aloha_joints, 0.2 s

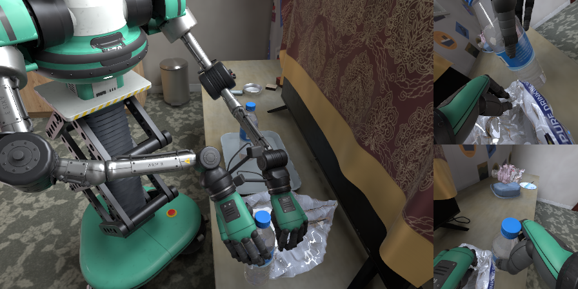R joints 59 20 -76 82 8 -69 122, 612 -18 141, 32 37 -87, 75 -66 0, 55, tips 14 13 124, 22 82 125, 5 83 125, -13 76 121, -27 78 109. L joints 42 15 -42 58 41 -32 -12, 627 77 40, 13 -8 -99, -84 52 -15, 0, tips 16 -40 125, 22 -53 127, 5 -50 126, -12 -47 122, -28 -49 109. Torso joints 208. Camera 789 -371 695, -53 61 -60, 76 65 0
[0.735, 0.265, -0.737, 1.018, 0.721, -0.564, -0.214, 0.00, 0.016, -0.040, 0.125, 0.022, -0.053, 0.127, 0.005, -0.050, 0.126, -0.012, -0.047, 0.122, -0.028, -0.049, 0.109, 1.028, 0.354, -1.330, 1.430, 0.135, -1.209, 2.134, 0.57, 0.014, 0.013, 0.124, 0.022, 0.082, 0.125, 0.005, 0.083, 0.125, -0.013, 0.076, 0.121, -0.027, 0.078, 0.109, 0.208]

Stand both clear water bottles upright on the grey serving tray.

[0.735, 0.275, -0.735, 1.019, 0.738, -0.565, -0.229, 0.00, 0.021, -0.083, 0.100, 0.018, -0.025, 0.112, 0.005, -0.037, 0.118, -0.012, -0.047, 0.122, -0.028, -0.049, 0.109, 1.025, 0.350, -1.333, 1.418, 0.129, -1.213, 2.140, 0.42, 0.016, 0.054, 0.112, 0.021, 0.057, 0.121, 0.005, 0.068, 0.122, -0.013, 0.073, 0.121, -0.027, 0.078, 0.109, 0.208]
